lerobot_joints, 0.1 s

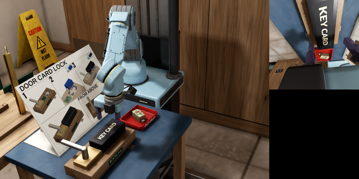R joints -29 43 -5 69 -19 81 0, 614 278 906, 0 1 -100, 1 -100 -1, 72. Torso joints 400. Camera 1418 889 1626, -72 -47 -51, -51 86 -6
{"j1.pos": -29.0, "j2.pos": 43.0, "j3.pos": -4.7, "j4.pos": 68.7, "j5.pos": -19.2, "j6.pos": 80.9, "j7.pos": 0.5, "grip.pos": 99, "t1.pos": 399.6}

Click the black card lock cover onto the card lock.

{"j1.pos": -29.7, "j2.pos": 40.6, "j3.pos": -4.7, "j4.pos": 71.2, "j5.pos": -19.4, "j6.pos": 81.1, "j7.pos": 0.9, "grip.pos": 100, "t1.pos": 399.5}
